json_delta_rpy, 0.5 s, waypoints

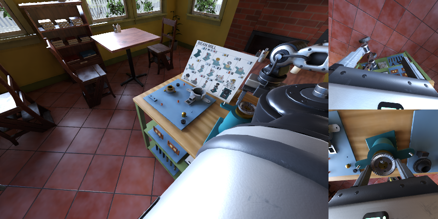R 122 -539 994, 0 0 -100, -99 -14 0, 69. L 359 240 1004, -1 0 -100, 87 -50 0, 110. Base. Head -42 47. Camera 99 -53 1341, 51 -46 -73, -67 -74 0

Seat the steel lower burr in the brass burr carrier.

{"right": {"position": {"x": 0.6, "y": -0.2, "z": -16.9}, "rotation": {"roll": -0.1, "pitch": 0.0, "yaw": 0.0}, "grip": 0.54}, "left": {"position": {"x": 0.0, "y": 0.1, "z": 0.0}}, "base": {"forward": 0.1, "left": 0.0, "turn_left": 0.0}}
